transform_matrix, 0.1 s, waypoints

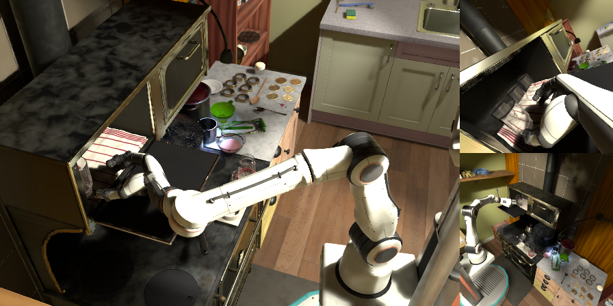R 774 99 1199, 95 1 -32, 1 -100 0, 77, tips 21 17 177, 34 116 178, 9 115 178, -14 57 94, -31 56 84. Base. Camera 323 899 2056, 12 -74 -66, -99 -17 0
matrix: 0.325 0.008 0.946 0.774 0.007 -1.000 0.006 0.099 0.946 0.005 -0.325 1.199; gripper: 0.077; thumb: 0.021 0.017 0.177; index: 0.034 0.116 0.178; middle: 0.009 0.115 0.178; ring: -0.014 0.057 0.094; little: -0.031 0.056 0.084
base: 0.000 0.000 0.000

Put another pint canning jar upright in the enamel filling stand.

matrix: 0.325 0.007 0.946 0.776 0.007 -1.000 0.005 0.099 0.946 0.005 -0.325 1.200; gripper: 0.078; middle: 0.009 0.116 0.178; ring: -0.014 0.057 0.093; little: -0.030 0.056 0.083
